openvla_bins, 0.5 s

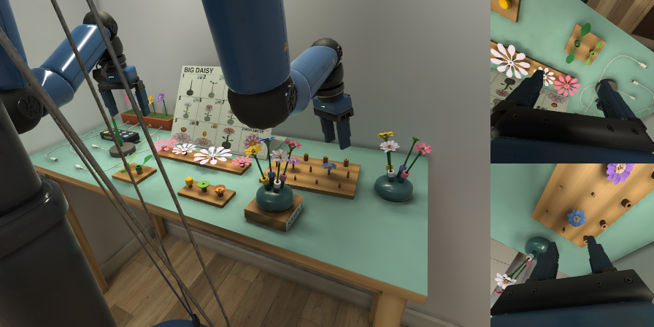R 245 -62 764, 29 83 48, -39 -35 85, 50. L -335 -152 830, 9 82 57, -98 -4 21, 94. Base. Camera 455, -7 -87 -48

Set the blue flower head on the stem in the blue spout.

120 163 150 142 134 128 135 128 128 128 128 128 128 255 128 128 128
